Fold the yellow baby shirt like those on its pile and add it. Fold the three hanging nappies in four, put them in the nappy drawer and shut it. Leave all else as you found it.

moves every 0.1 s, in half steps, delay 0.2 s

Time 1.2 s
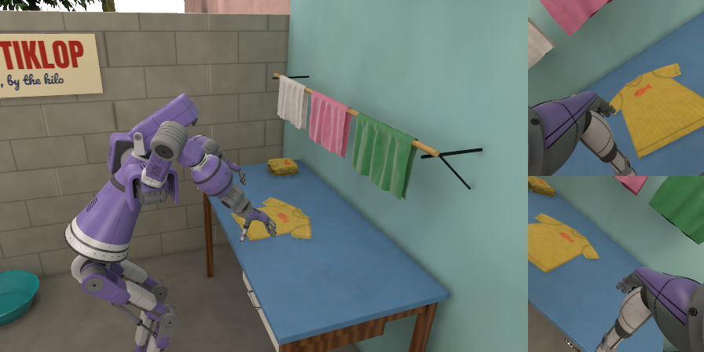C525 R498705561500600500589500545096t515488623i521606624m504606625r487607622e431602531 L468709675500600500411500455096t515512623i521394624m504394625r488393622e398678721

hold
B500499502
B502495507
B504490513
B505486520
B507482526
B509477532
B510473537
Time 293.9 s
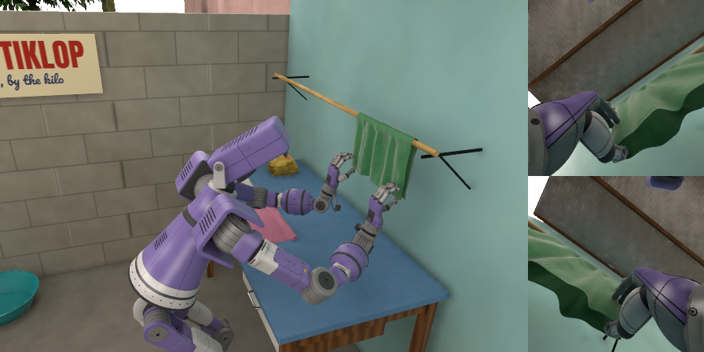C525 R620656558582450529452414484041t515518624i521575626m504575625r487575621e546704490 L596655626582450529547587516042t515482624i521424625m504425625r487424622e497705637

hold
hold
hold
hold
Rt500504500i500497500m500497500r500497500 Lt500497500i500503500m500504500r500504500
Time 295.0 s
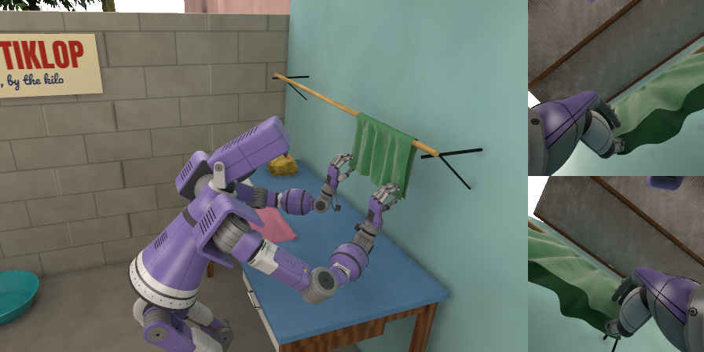C525 R620656559582450529452414484036t515521625i521572625m504573625r487572621e546704490 L596656626582450529547587516012t517461620i520437624m504431624r487429622e497705636

Rt502520493i499488496m500492498r500496500 Lt498508504i500499501r500505500
Rt501517493i500489496m501492498r500496500 Lt499502502i500501501m500502501r500504500
Ri500491498m501493499r500496500 Lt499512504i501495502m500499501r500501500
Rt501512495i500489497m500495499r500496500 Lt499507503i501498502m500501501r500501500
Rt501513495i499488496m500495499r500496500 Lt500500501i500501500r500502500
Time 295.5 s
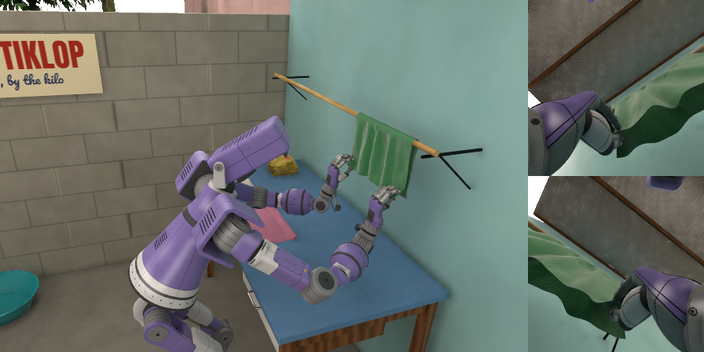C525 R620656559582450529452414484000t517546618i521558622m504561622r487563621e546704490 L596656626582450529547587516006t516460621i520440624m504437624r487439622e497705636

Ri499487495m500495499r500496500 Lt501483495i499510497m500505499r500503500
Ri500487496m500495499r500497500 Lt503474490i499514495m500507497r500503500
Rt502514494i500485495m500494499r500497500 Lt503476489i500513495m500508497r500503500
Rt502516493i500484494m500493498 Lt503480490i500513495
Rt502517492i499483494r500498500 Lt502481490m501505499r500502500
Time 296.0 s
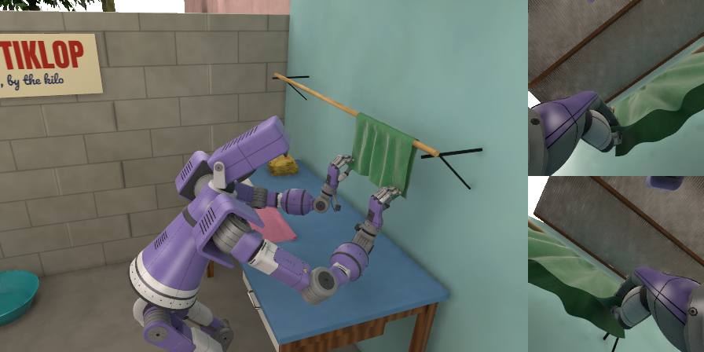C525 R620656559582450529452414484000t517546619i520558624m504559623r487557621e546704490 L596656626582450529547587516000t516456621i520443624m504441624r487442622e497705636

Rt502518491m500492497r500498500 Lt502481490i499514495
Ri498482493r500498500 Lt502480490i499515494m500505498r500502500
Rt502520490m501492497r500498500 Lm500505498
Ri500481492r500498500 Li499516494m500506498r500502500
Lt503480489
Lt503479489
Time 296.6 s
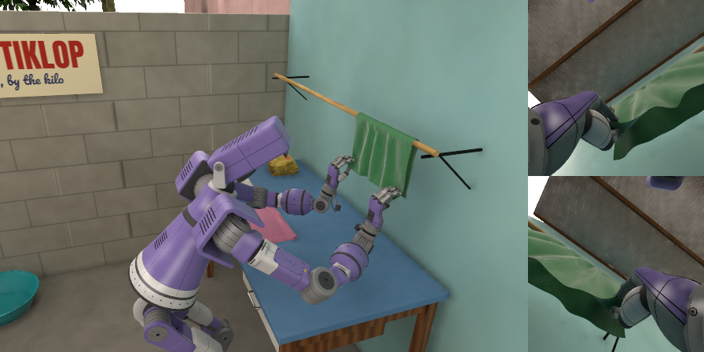C525 R620656559582450529452414484000t516545620i519558625m504556624r487554622e546704490 L596656626582450529547587516000t516453621i522443624m504445623r487445622e497705636

Rm500492496 Li497516493r500501500
Rt500521490
Lm501506497
Rr500499500 Lt503479489i499517493
Rm501491496
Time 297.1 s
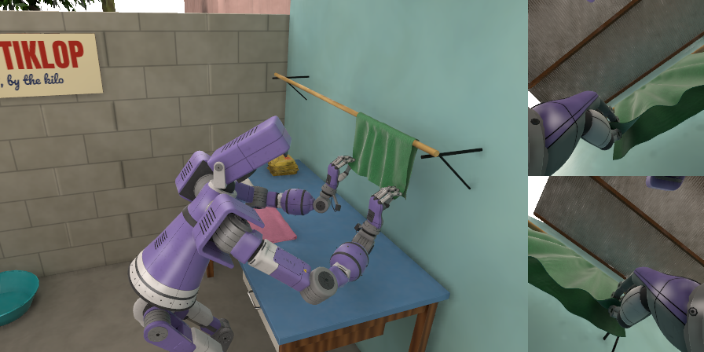C525 R620656558582450529452414484000t519545621i524557625m504557625r487552622e546704490 L596656626582450529547587516000t516453621i521443625m504446624r487447622e497705637

Rt500521489
Lr500501500
Rm500491496
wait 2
R497498500i495481492 L497498500
R493496498500500503500 L492494499500500503500
R485492491499500506500 L483492498498500504500
R477486487498500507500i502479491 L475488494498500507500
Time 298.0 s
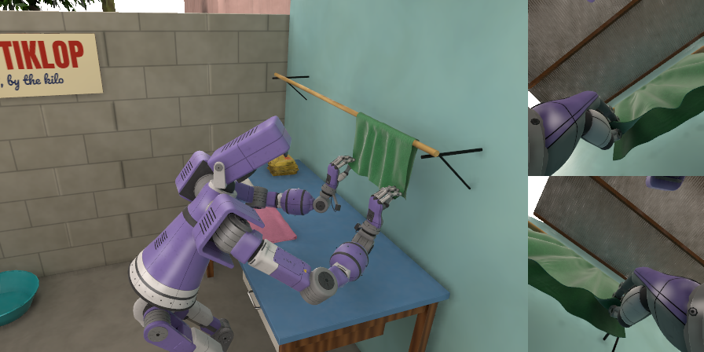C525 R619655559582450529453413484000t517545621i520558625m504556624r487551622e546704490 L596655626582450529547587516000t516453621i522443625m505445624r487448622e497705637

R471482485497500510500t503521489r500499500 L470484493497500510500
R467478483496502511500i503479492 L464478493497500510500
R464478483494500512500 L460476491496500511500
R463476481495500514500 L458474492495500514500
R465476481497500512500t503522489m501492497 L463476491495500514500
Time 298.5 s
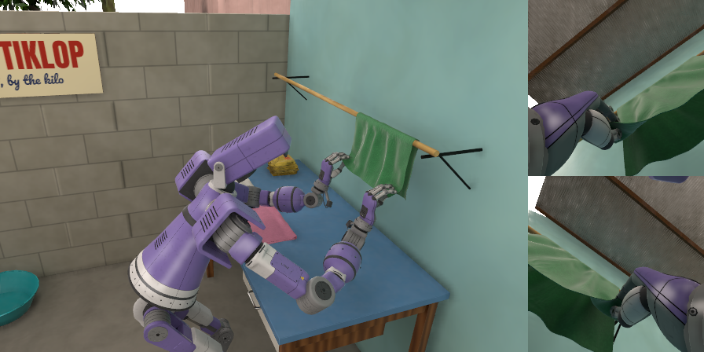C525 R611651554587460530462408487000t516545621i516558626m504555624r487550622e542707479 L587650624586459530539591513000t516453621i522443625m505445624r487448622e488708642

R469476486495500514500i504479491 L465478491497500512500
R473476488495500514500 L470476490495500514500
R473474488495500514500m500492496 L473474491495500514500e484496512
R476474488495500516500e497488477 L475474491495500516500e488490514
R477472490493500520500e503480478 L474472492493500518500e491488515
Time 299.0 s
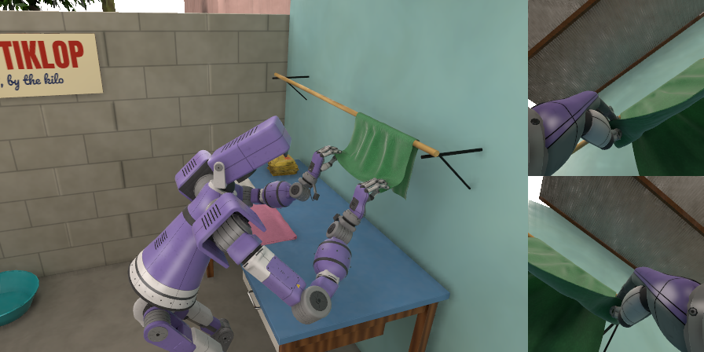C525 R604645551591471531473404490000t516545621i516558626m505555625r487550622e539708473 L579645622590471532527596509000t516453621i522443625m505445624r487448622e482709645

R475468491492500522500t503523489 L474470492492500522500e497482515
R474470490492500522500 L475468491492500522500e502474519
R475468491493500523500r500499500 L477468490493500523500
R477468493493500523500t503523488i504478491 L478470492493500523500
R478470494492500522500 L478470492492500522500
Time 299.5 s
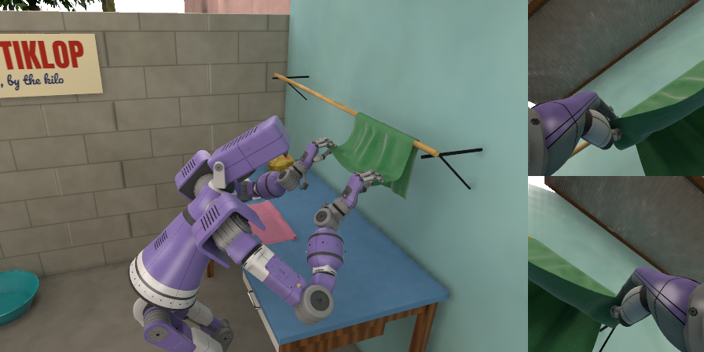C525 R597637548594494532494400497000t516546622i516558626m504555625r487550622e541700467 L572637619594493533507600502000t516452621i522443625m505445624r487448622e481703651

R481474495492500522500 L480472493492500522500
R485476494493500520500 L484476495493500520500
R486480495495500516500 L486480495495500516500
R488486497496500511500 L491486495496500511500
R492490499496500508500 L494490495496500508500
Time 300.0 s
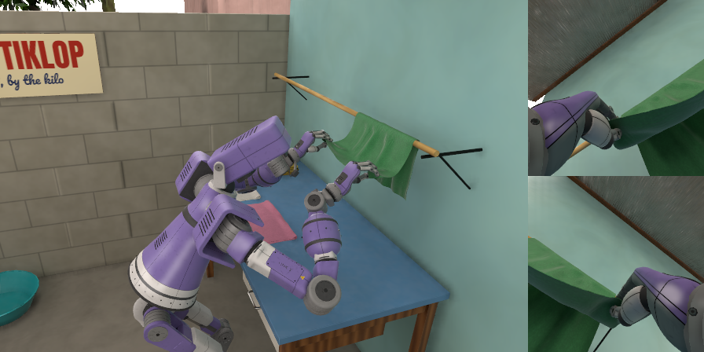C525 R592631547594513532513401504000t516546622i516558626m504555625r487549621e545690466 L567631618594513533488599496000t516452621i522443625m505445624r487448622e485693654

R496494498 L496494498
L498498501500500503500
hold
L500500500
hold
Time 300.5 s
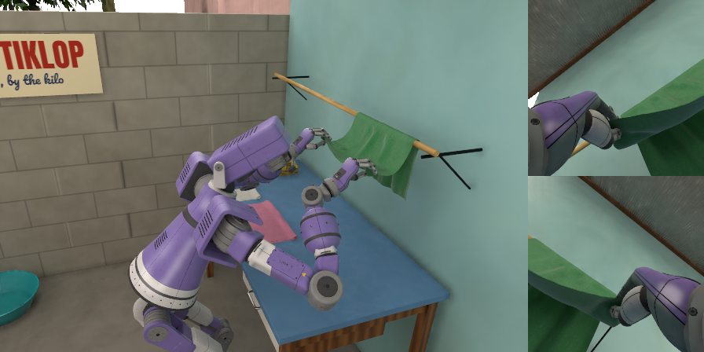C525 R590630546593517532516401506000t516546622i516558626m504555625r487549622e546688466 L566630617593517532484599495000t516452621i522443625m505445624r487448622e487691654

hold
B496500500
B487500500
B475499501
R493496498500500500500 B464498501
B454498501
R496498498 B446498502
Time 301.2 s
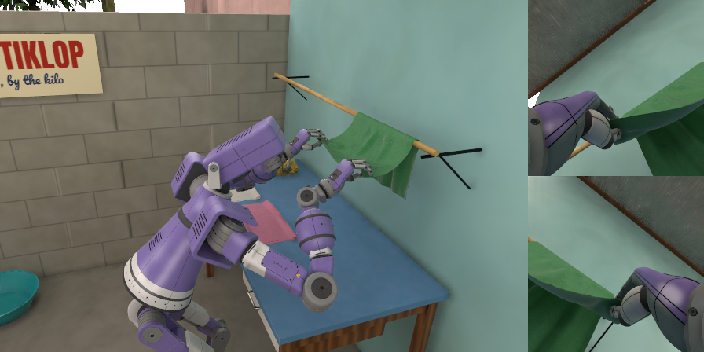C525 R584630544593517532516401506000t516546622i516558626m504555625r487549621e541688464 L560630615593517533484598495000t516452621i522443625m505445624r487448622e482691652

B440498502
B436498502
B433498502
B435497502
B437497502
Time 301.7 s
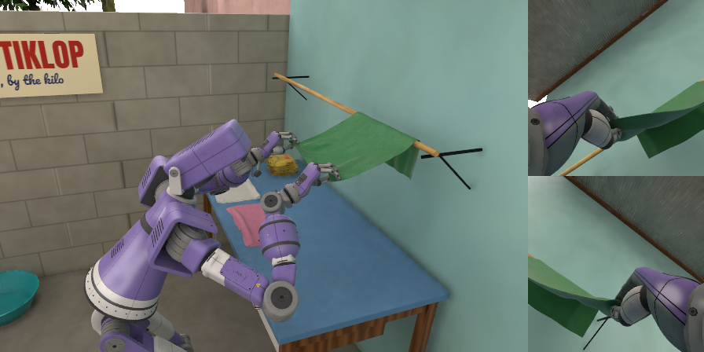C525 R554630534593517533516401506000t516546622i516558626m504555625r487549622e514688454 L529630604593517533484599495000t516452621i522443625m505445624r487448622e453691642

B443498502
B449498501
B456499501
B466499501
Lm500507497 B478499501
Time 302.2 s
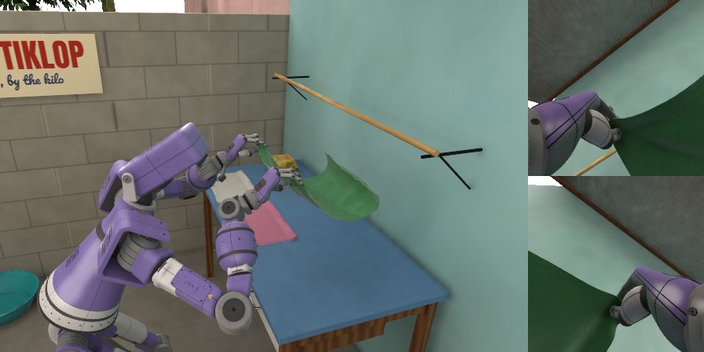C525 R525630523593517533516401506000t516546622i516558626m504555625r487549621e484688443 L499630593593517534484599494000t516452621i522443625m505445624r487448622e422691630

B489499500
hold
Lt502479489i497518492
hold
hold
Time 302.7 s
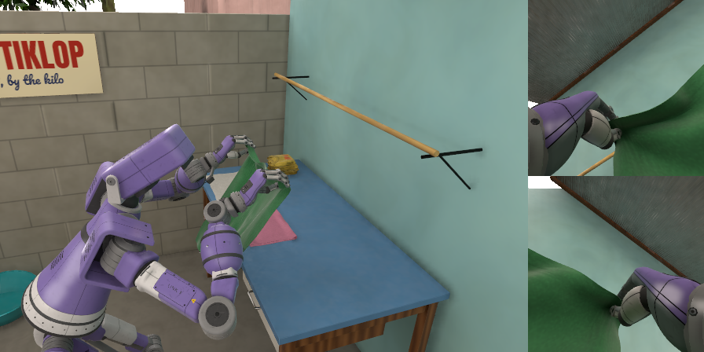C525 R517630520593517533516402506000t516546622i516558626m504555625r487549622e475688439 L492630590593517534484599494000t516452621i522443625m504445624r487448622e412691626

Li501519492
hold
hold
hold
hold
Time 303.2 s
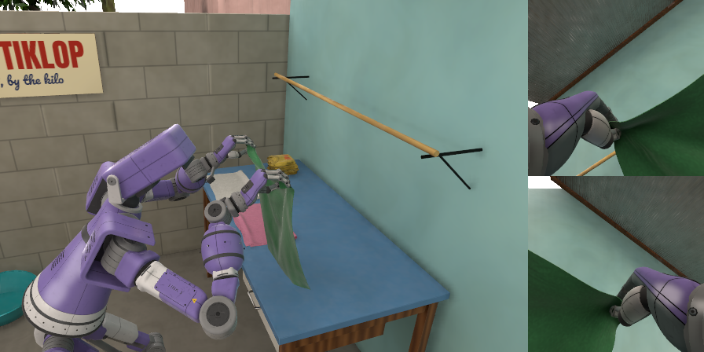C525 R518630520593517533516402506000t516546622i516558626m504555625r487549621e475688439 L492630590593517534484599494000t515451621i519442625m504445624r487448622e412691626

hold
hold
hold
hold
hold
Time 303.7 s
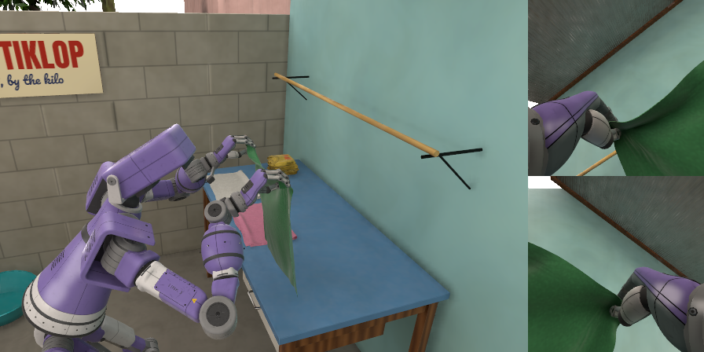C525 R518630520593517533516402506000t516546622i516558626m504555625r487549621e475688439 L492630590593517534484599494000t515451621i519442625m504445624r487448622e412691626

hold
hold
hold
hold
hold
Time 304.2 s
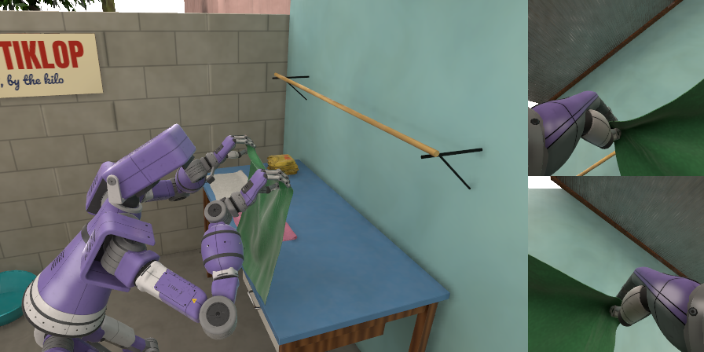C525 R518630520593517533516402506000t516546622i516558626m504555625r487549622e475688439 L492630590593517534484599494000t515451621i519442625m504445624r487448622e412691626

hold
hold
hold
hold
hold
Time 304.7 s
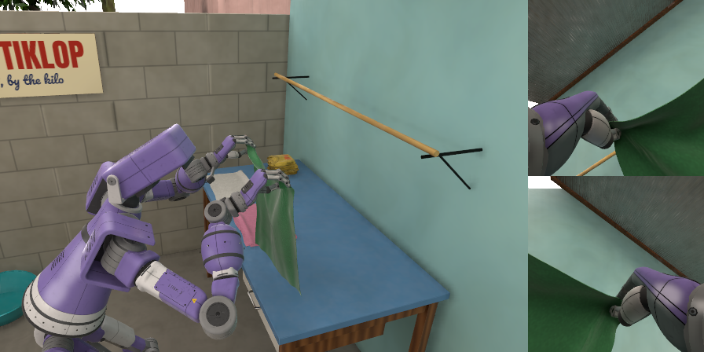C525 R518630520593517533516402506000t516546622i516558626m504555625r487549622e475688439 L492630590593517534484599494000t515451621i519442625m504445624r487448622e412691626

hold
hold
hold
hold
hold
